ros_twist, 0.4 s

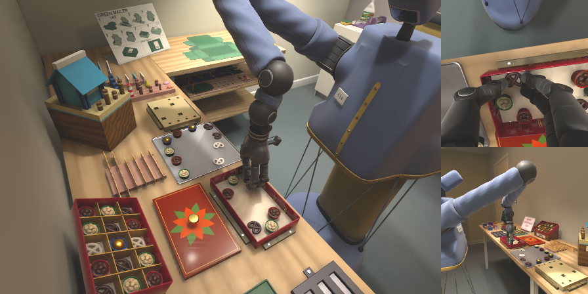R 545 73 34, 0 0 -100, -2 100 0, 23, tips 0 -24 176, 15 22 178, -15 23 178. Base. Camera 855 599 674, -26 -71 -65, -95 31 5

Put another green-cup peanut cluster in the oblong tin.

twist: {linear: {x: 0.010, y: -0.005, z: 0.111}, angular: {x: 0.00, y: 0.00, z: -0.09}}
gripper: {position: 0.023}
thumb: {thumb_x: 0.000, thumb_y: 0.000, thumb_z: 0.000}
index: {index_x: 0.000, index_y: 0.000, index_z: 0.000}
middle: {middle_x: 0.000, middle_y: 0.000, middle_z: 0.000}
cmd_vel: {linear: {x: 0.000, y: 0.000}, angular: {z: 0.000}}
